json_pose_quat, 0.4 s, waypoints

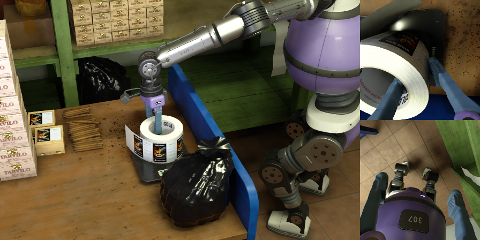R 375 35 297, 0 0 -100, 0 -100 0, 100. L 359 772 73, -10 7 -99, 82 -56 -12, 27. Camera -321 1921 1044, 37 -73 -58, -89 -46 1
{"right": {"position": [0.375, 0.035, 0.297], "rotation": [0.000, 1.000, 0.000, 0.000], "gripper": 0.100}, "left": {"position": [0.359, 0.772, 0.073], "rotation": [0.056, -0.884, -0.464, 0.028], "gripper": 0.027}}

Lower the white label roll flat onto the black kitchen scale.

{"left": {"gripper": 0.062}}
